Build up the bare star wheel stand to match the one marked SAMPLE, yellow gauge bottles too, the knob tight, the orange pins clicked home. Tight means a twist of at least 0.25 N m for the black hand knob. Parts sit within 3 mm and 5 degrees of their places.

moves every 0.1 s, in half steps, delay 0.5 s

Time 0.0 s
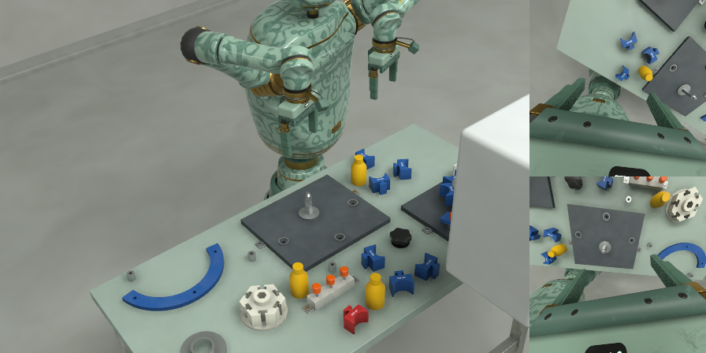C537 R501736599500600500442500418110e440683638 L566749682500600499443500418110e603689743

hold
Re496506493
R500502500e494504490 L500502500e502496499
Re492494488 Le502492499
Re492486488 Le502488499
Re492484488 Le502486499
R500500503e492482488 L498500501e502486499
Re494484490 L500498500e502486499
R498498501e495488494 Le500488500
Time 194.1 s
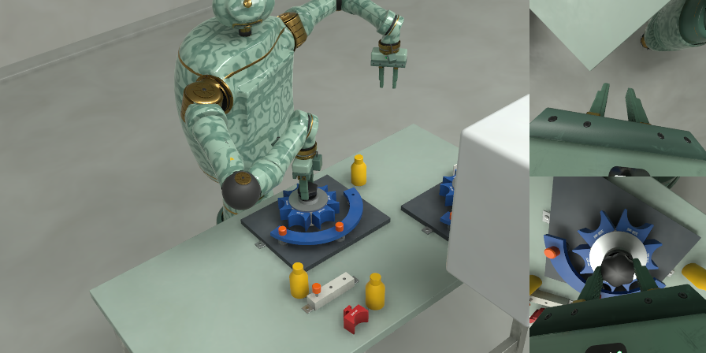C537 R503793618500600498547501588051e464739558 L577779737500600499404500526030e541722800

R497500497500612500500
R497500497500612500500
R497500497501610502500
R497500497501610502500
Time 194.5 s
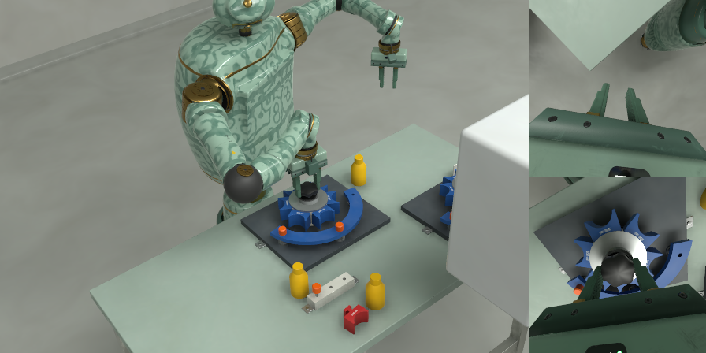C537 R503793618500600499593501536051e466735558 L577779737500600499404500526030e541722800

R496500498501612502500
R496500498501612502500
R496500498503612500500e496488498
R496500498503612500500
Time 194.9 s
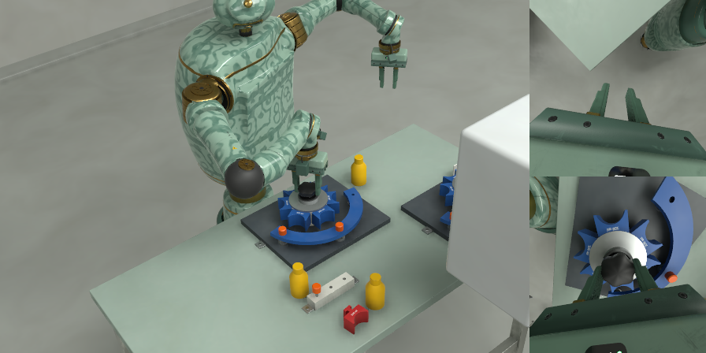C537 R504793618499600499585500448051e467731558 L577779737500600499404500526030e541722800

R496500498503602500500
R496500498503576500500
R496500498503552500500
R496500501503544500500
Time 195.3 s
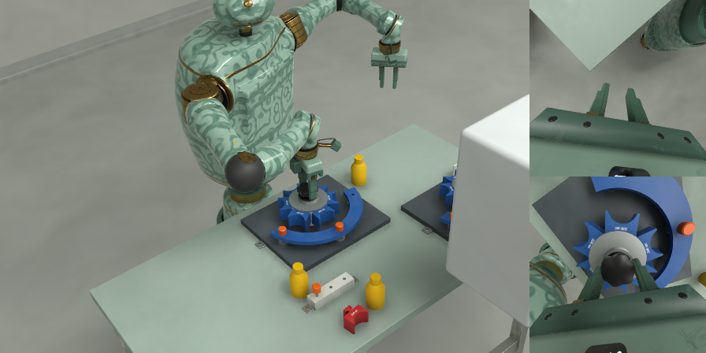C537 R504793618499600500519500402051e467726558 L577779737500600499404500526030e541722800

R496500501503536500500
R496500501502520499500
hold
hold
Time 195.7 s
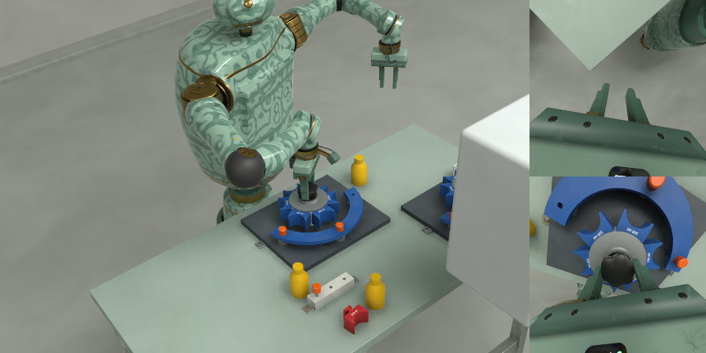C537 R504793618499600500462500408051e468724558 L577779737500600499404500526030e541722800

R496500501502516499500
R496500501502528499500
R496500501502522499500
hold
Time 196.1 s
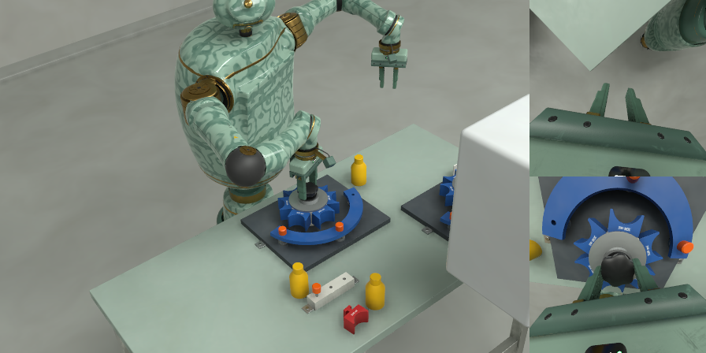C537 R504793618499600500447500415051e468723558 L577779737500600500404500526030e541722799

hold
R497500500500500500500
hold
hold
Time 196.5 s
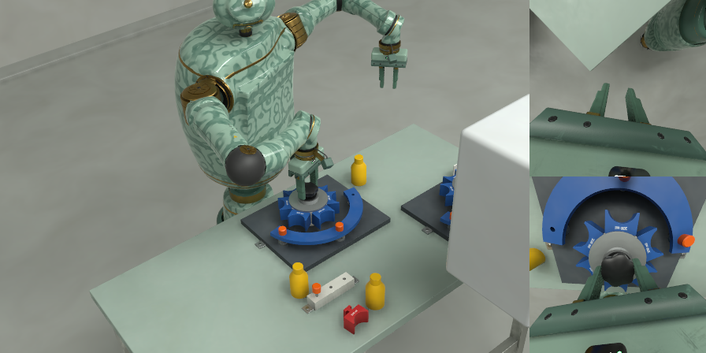C537 R504793618499600500438500422051e468722558 L577779737500600500404500526030e541722800

hold
R500500500
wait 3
R499500498500500500512
hold
hold
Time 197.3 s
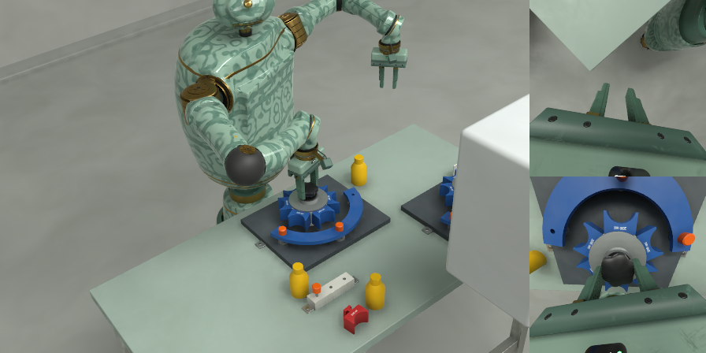C537 R504793618499600500438500422051e468722558 L577779737500600500404500527030e541722800

R498498501
hold
R498494501500502500500
R497488500502504499500
R497468497
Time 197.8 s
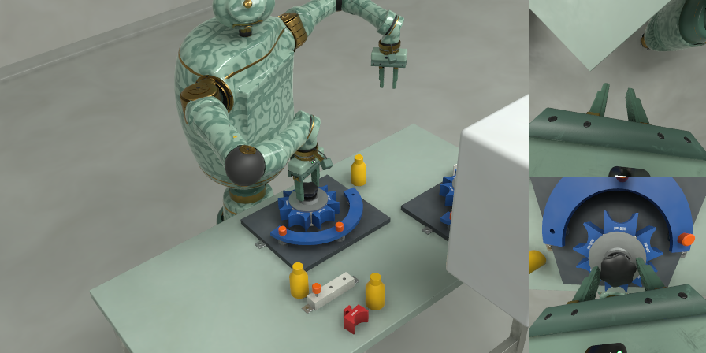C537 R504793618499600500438500422063e468722558 L577779737500600500404500526030e541722800

R498448494500500500479
R499444474
R500454445
R501472412500498500500
R503488390
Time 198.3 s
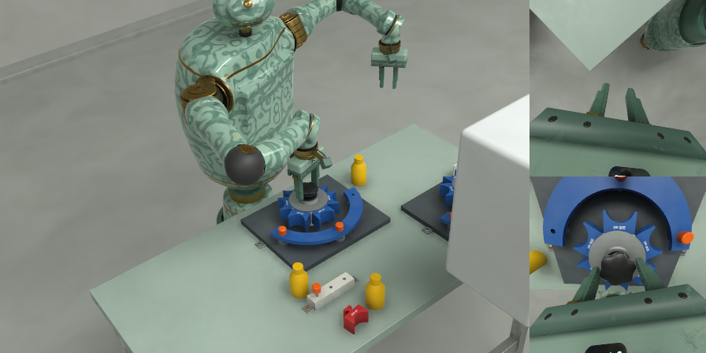C537 R503791618500600501436501423063e467720557 L577779737500600500404500526030e541722800

R502498377500498500500
R502502374498496501500
R502502374
R501500372497498500500
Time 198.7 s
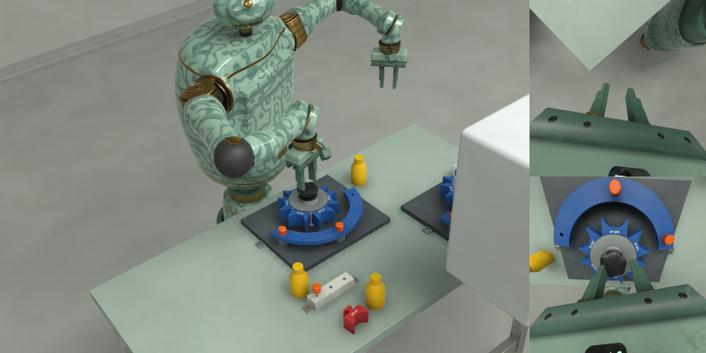C537 R503780610500600501437501423042e455714554 L577779737500600499404500526030e541722800

R501502372499498498500
R502506371497496500500
R504522373497496500500
R502544377
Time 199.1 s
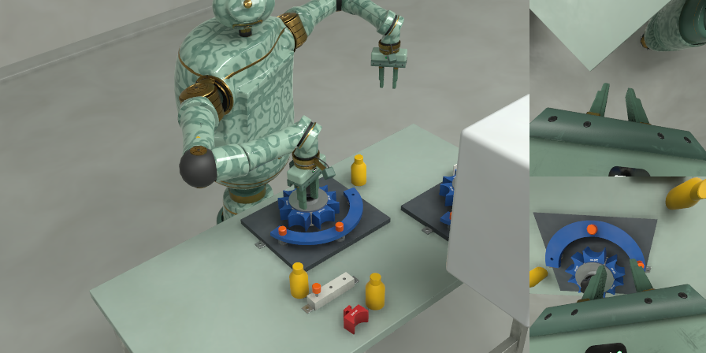C537 R504780584500600502439501421042e438718551 L577779737500600499404500526030e541722800

R501564394497498500500
R502572419
R502562453497498500500
R501540480
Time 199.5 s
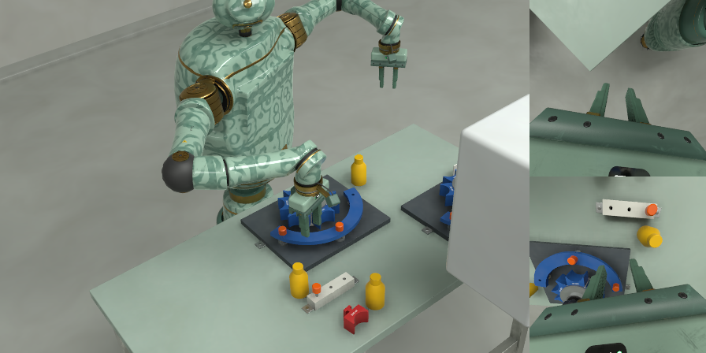C537 R504780558500600502440502420042e432720551 L577779737500600499404500526030e541722800

R500520494
R500508500499500498500
hold
hold
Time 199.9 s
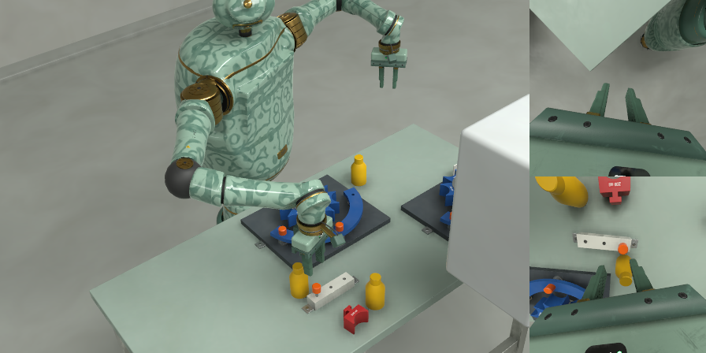C537 R504793538500600502441502419042e435725551 L577779737500600500404500526030e541722800

hold
R500506500
R502514499498498501500
R502524499
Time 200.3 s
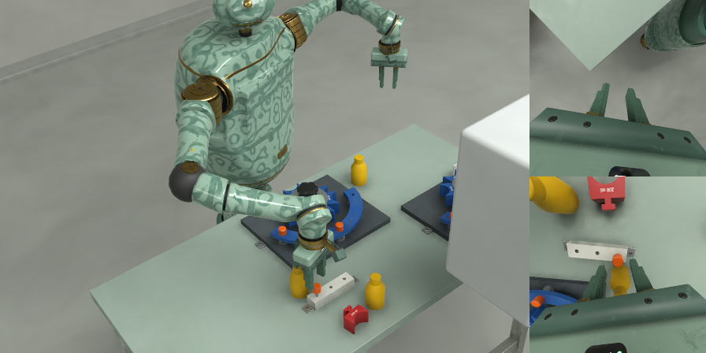C537 R504797536500600501442501419042e435726551 L577779737500600500404500526030e541722800

R500530500
R500528500500498500500
R500518500
R500510500
R500504500500500500460
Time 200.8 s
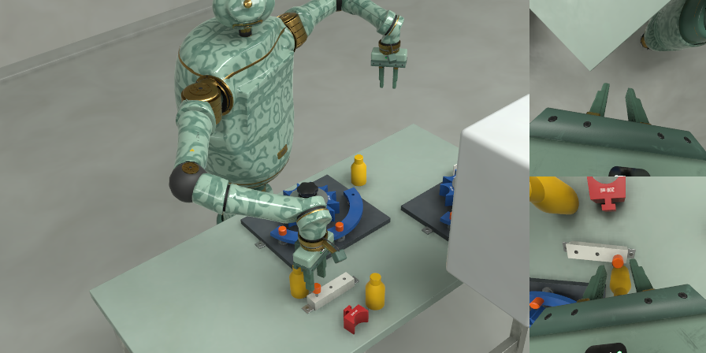C537 R504799536500600500442500418042e437727551 L577779737500600500404500526030e541722800

R500500500500500500460
R498500501500500500473
hold
R498498501
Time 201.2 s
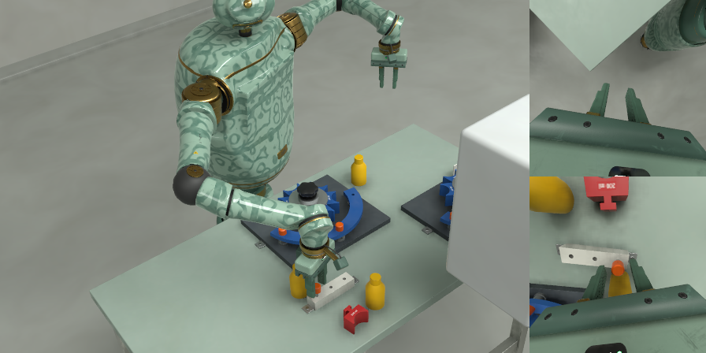C537 R504805536500600501443500418042e438729552 L577779737500600500404500526030e541722800

R500492500
R500480500
R498452501
R501428507
R508412528500496500500
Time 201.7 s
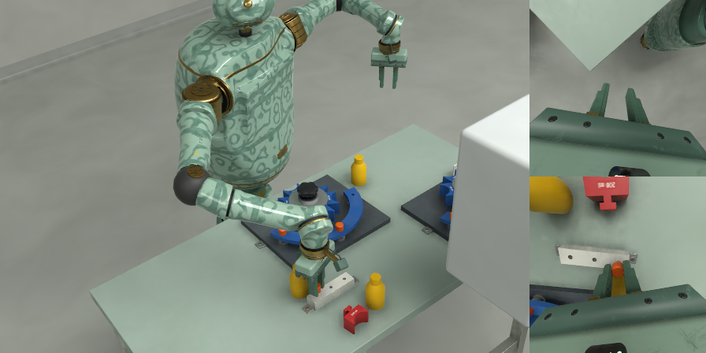C537 R504805536500600501443500418020e438729552 L577779737500600500404500526030e541722800

R517408551498492501500
R529426583498486501500e516466500
R536450609501482502500
R539474622501480502500
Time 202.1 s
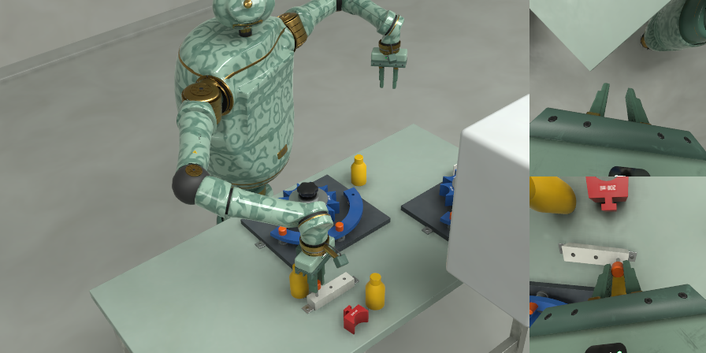C537 R504798536500600500443500418020e436726551 L577779737500600500404500526030e541722800

R542490625501480502500
R542500628501478502500
R542500628503478500500
R542500628502480499500
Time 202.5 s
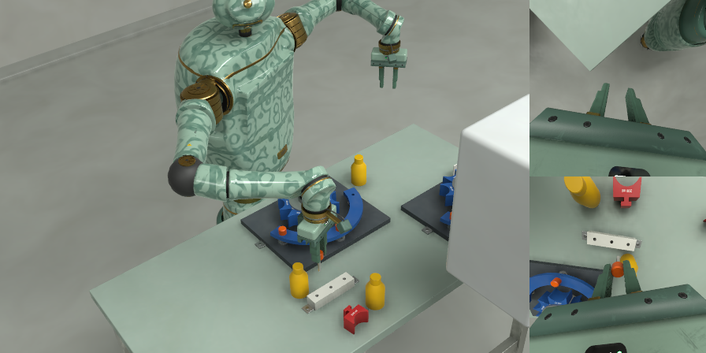C537 R509782549500600499449500414020e439720551 L577779737500600500404500526030e541722800

R542500628502480499500
R540500626502480499500
R540500626502480499500
R540504626500478500500
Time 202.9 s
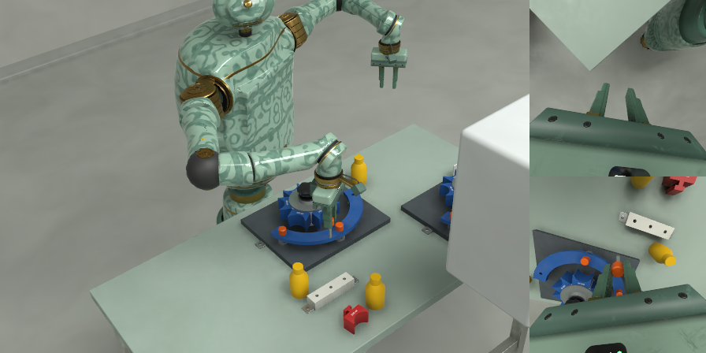C537 R518780575499600499463499407020e453718553 L577779737500600500404500526030e541722799

R539512619501480502500
R531532597503484500500
R523550573502488499500
R511546541
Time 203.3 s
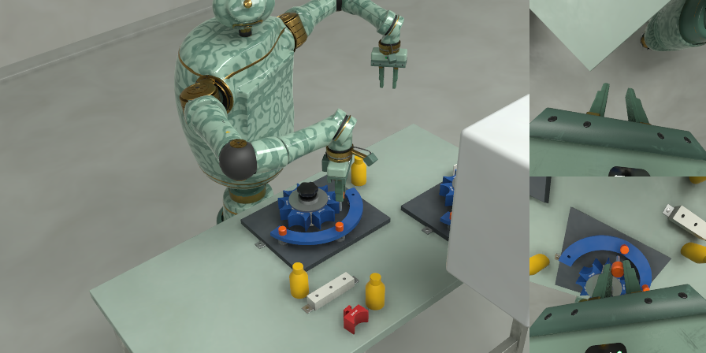C537 R527780601499600499477499403020e473716560 L577779737500600500404500526030e541722799

R505532515502498499500
R500516503
R500508500
hold
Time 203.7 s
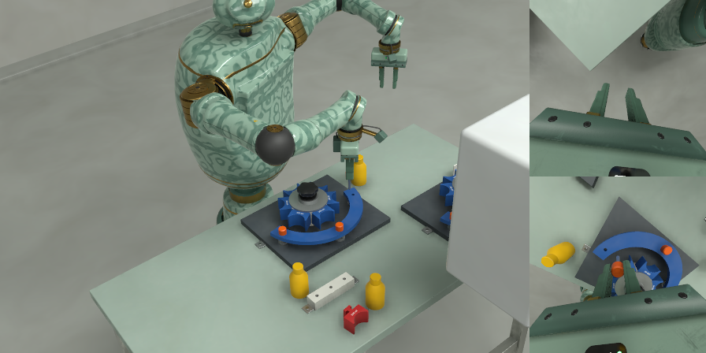C537 R535785624498600499490499401020e490719572 L577779737500600500404500526030e541722799

hold
hold
hold
hold
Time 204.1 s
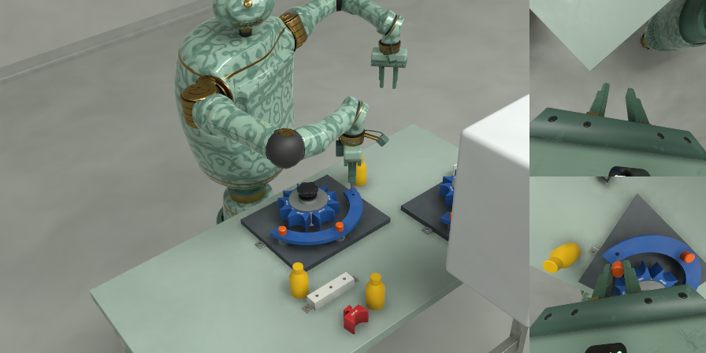C537 R536791627499600499491499400020e491723573 L577779737500600500404500527030e541722800

hold
R503500500502500499500
hold
R503500500
R501502502
R500508500501500502500
R500510500
R500510500
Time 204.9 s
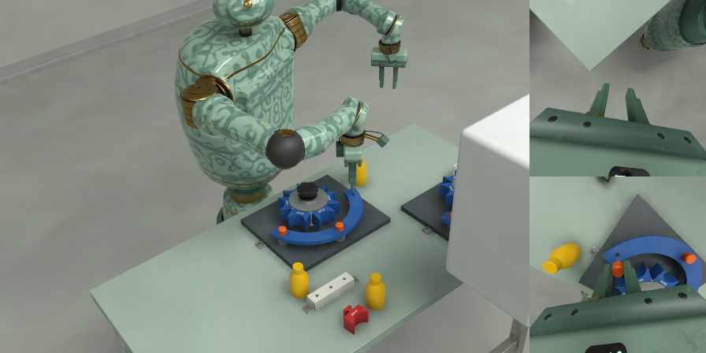C537 R537791627499600500492500400020e491723573 L577779737500600500404500526030e541722800

R498510501
R496512501
R497510500
R499510498
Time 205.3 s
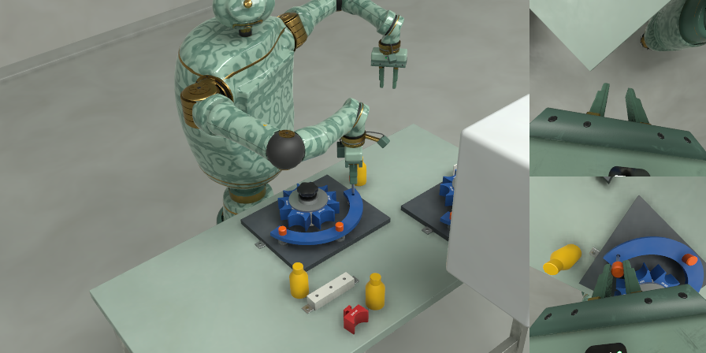C537 R537792627499600501491500400020e492724573 L577779737500600499404500526030e541722800

R500510500
R498512501
R498512501
R500510500
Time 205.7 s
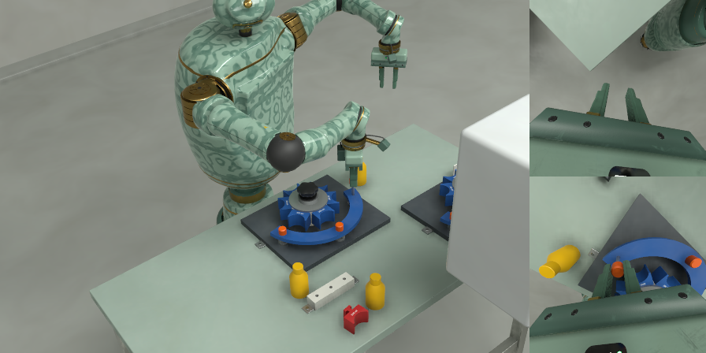C537 R537795627499600501492501400020e492726573 L577779737500600500404500526030e541722800

R498512501
R498514501
R498514501
R498512501
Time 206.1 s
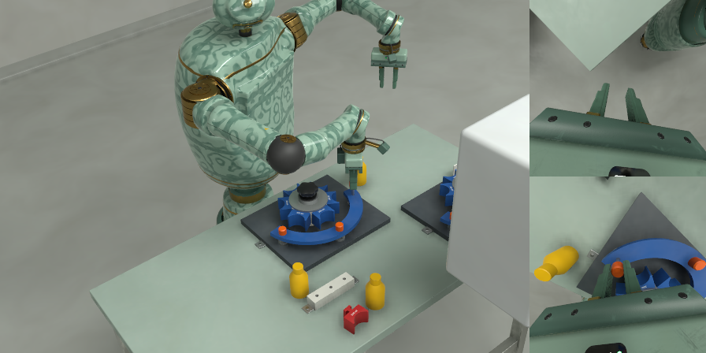C537 R537797627499600500492500400020e492728574 L577779737500600500404500526030e541722800

R498516501
R500520500
R500522500
R498518501
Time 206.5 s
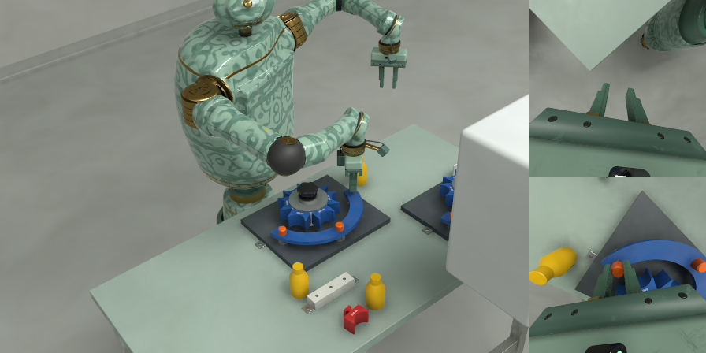C537 R537799627499600500492500400020e492729574 L577779737500600500404500526030e541722800

R498518501
R498518501
R498518501
R498518501
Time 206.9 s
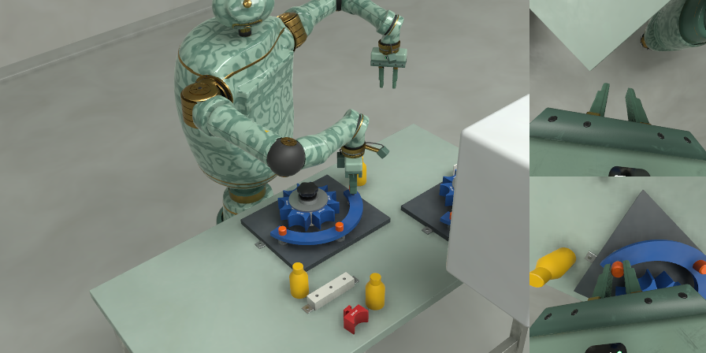C537 R537801627499600500492500400020e492730574 L577779737500600499404500526030e541722800

R498516501
hold
hold
R498506501
